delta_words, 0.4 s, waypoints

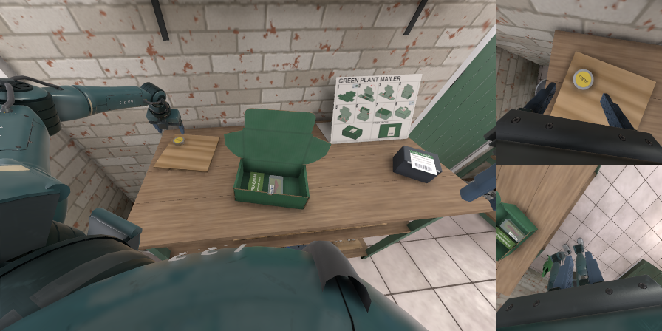R 349 207 132, 0 100 0, 85 0 -53, 24. L -341 429 617, -14 92 36, 99 13 6, 84. Base. Head 23 47. Camera 535, 0 73 69, 100 0 0

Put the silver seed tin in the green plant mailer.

R away 1 open 1 L right 1 down 40 away 27 tipaway 0
